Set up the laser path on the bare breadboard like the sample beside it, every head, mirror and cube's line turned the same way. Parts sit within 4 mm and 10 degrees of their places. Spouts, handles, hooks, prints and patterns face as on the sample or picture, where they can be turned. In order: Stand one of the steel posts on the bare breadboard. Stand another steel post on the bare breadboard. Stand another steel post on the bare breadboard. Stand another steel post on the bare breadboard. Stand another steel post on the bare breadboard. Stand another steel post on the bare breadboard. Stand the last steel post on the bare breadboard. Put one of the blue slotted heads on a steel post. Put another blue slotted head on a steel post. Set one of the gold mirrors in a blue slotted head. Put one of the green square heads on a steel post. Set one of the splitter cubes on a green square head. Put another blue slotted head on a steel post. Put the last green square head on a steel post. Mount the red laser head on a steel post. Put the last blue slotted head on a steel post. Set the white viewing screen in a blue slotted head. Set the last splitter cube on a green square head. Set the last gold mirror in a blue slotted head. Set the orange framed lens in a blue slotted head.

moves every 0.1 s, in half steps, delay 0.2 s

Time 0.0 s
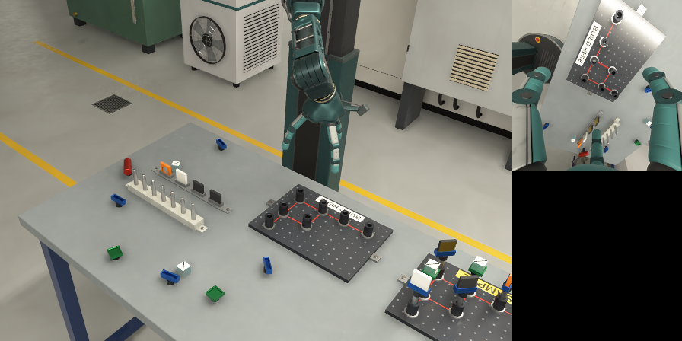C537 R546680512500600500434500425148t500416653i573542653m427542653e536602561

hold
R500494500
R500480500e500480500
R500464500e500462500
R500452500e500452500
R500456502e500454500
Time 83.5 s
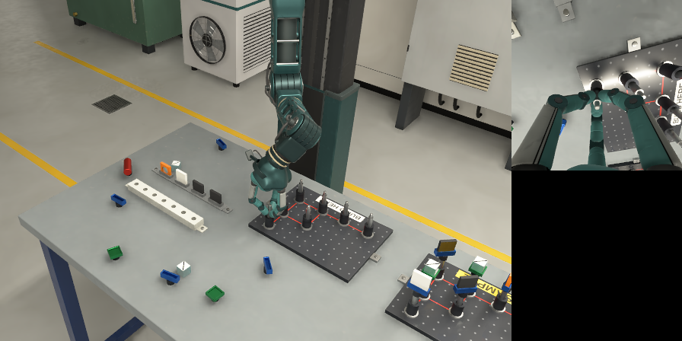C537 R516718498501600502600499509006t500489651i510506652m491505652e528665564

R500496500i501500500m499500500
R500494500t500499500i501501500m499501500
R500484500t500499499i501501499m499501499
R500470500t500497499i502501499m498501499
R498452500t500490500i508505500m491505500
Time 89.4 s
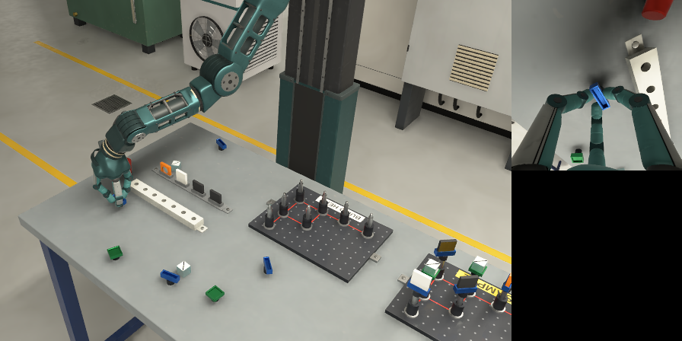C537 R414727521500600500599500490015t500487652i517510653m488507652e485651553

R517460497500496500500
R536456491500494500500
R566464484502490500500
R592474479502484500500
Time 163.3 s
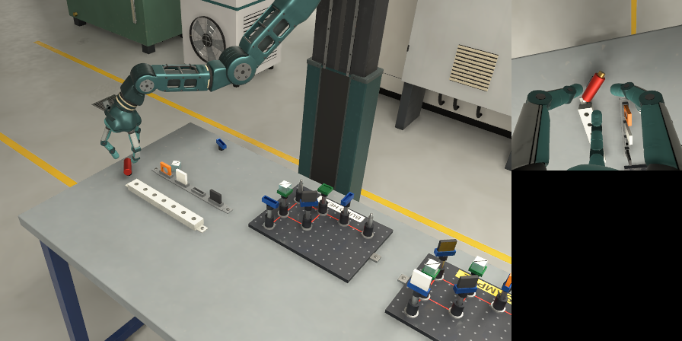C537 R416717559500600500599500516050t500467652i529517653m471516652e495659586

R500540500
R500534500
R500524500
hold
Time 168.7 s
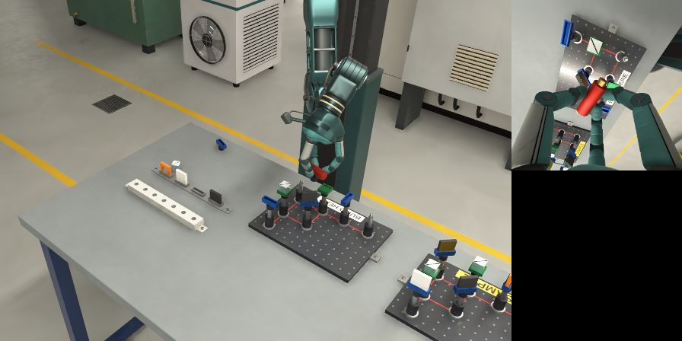C537 R551690503496600496574506567024t500474653i516509651m485509651e559674568

R593532463500488500500
R586536466498488500500
R569536473498492500500
R549536481498494500500i496496498m503497499
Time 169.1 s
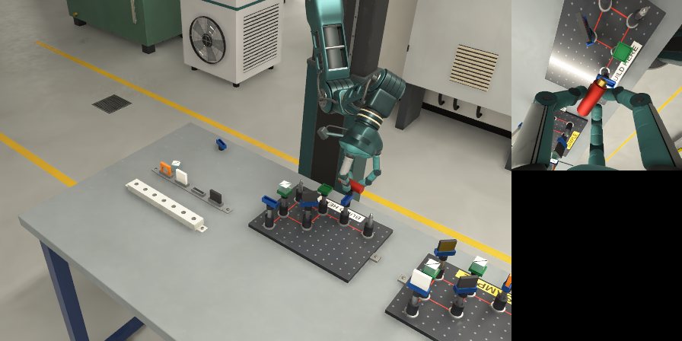C537 R571696495496600495568506573024t500474653i516509651m485509651e567671565

R529528489i496496498m503497499
R513520496i496496498m503497499
R502510498i496496498m504496498
hold
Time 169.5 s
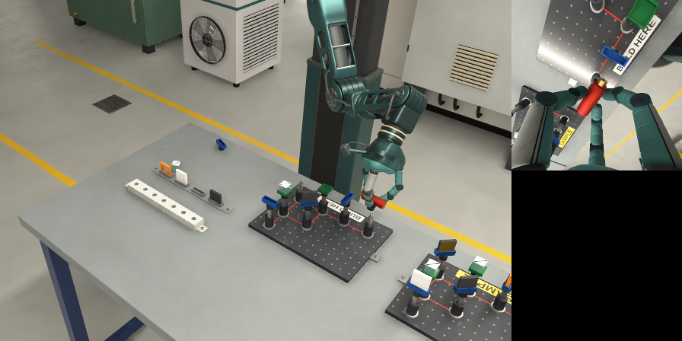C537 R581703492496600494565507576025t500474653i516509651m484509652e570670565

hold
hold
R500502500500498500500
R500504500498496498500
R498506500
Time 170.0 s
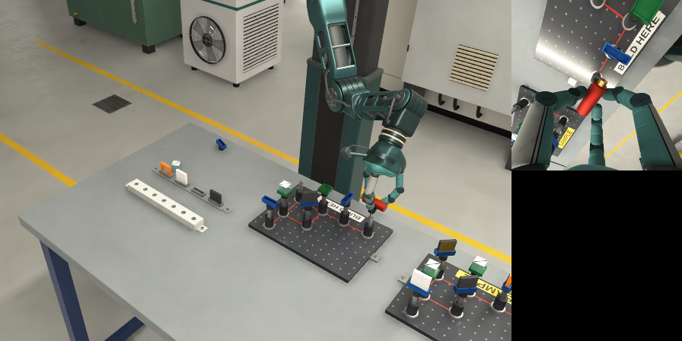C537 R581704492496600494565507576024t500474653i516509651m485509652e569670565

R498508502
R500510500
R500512500
R500512500
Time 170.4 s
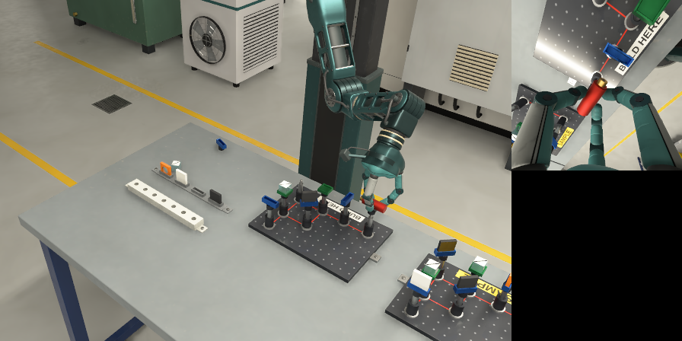C537 R580705492497600494564507577024t500474653i516509651m485509652e569671566

R500512500
R500512500
R500508502
hold
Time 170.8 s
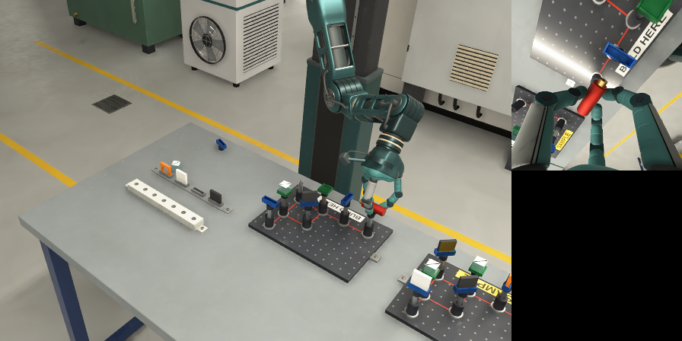C537 R580708491497600494564507577024t500474653i516509651m485509652e568671567

hold
hold
Rt500505498i497498498m503498498
R500500498t500501500i499499500m501499500
R500498500t500499500i501500500m499500500
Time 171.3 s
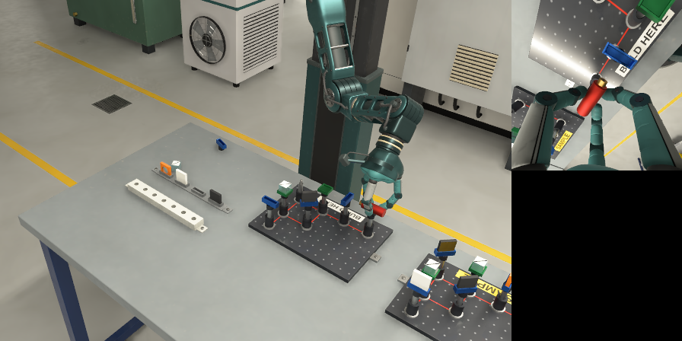C537 R580708492497600493564507577024t500474653i515509651m485509651e568671567

R500494500t500499500i502501500m498501500
R500484500t500499500i502501500m498501500
R500470500t500498499i503502500m497502500
R495456503t500494499i508504500m492505500
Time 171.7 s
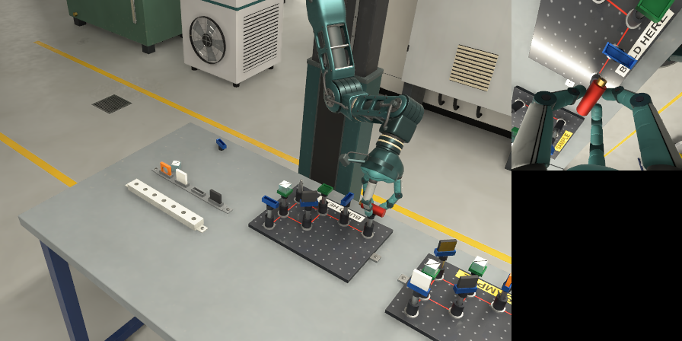C537 R580708492497600494564507577027t500472653i516510651m484509651e569671567

R490450508500504498500i508505501m491505501
R473462523500510498500t500498500i507504501m492504501
R452482539500516498500t500502500
R432500556500524498500
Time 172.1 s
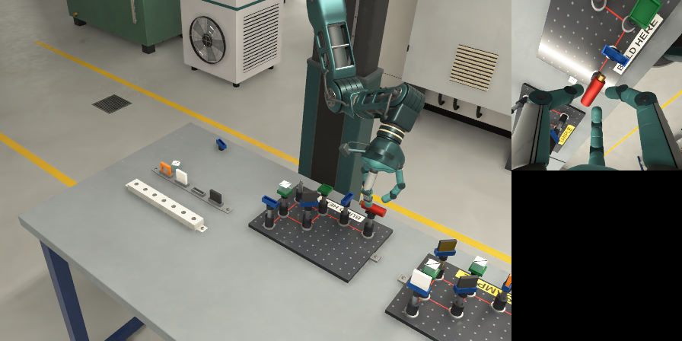C537 R579699493498600493565506575042t500466652i524514651m476514652e568671566

R422506566502528498500i502501500
R418512574502530498500
R418514574502530498500
R418516574502530500500
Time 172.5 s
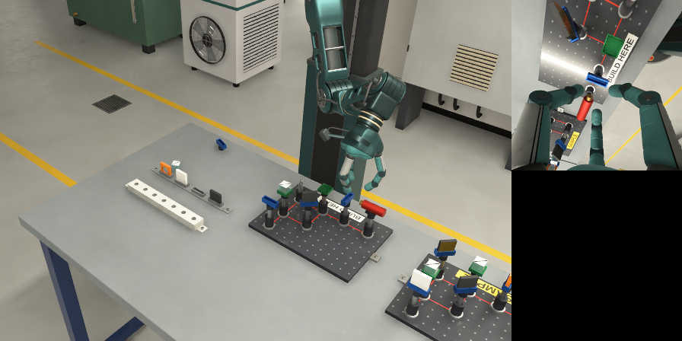C537 R565698505498600494577505563045t500469652i526515652m474515652e561677575

R420516574502530500500
R422516574502530498500
R422516576502530498500
R422516576502530498500
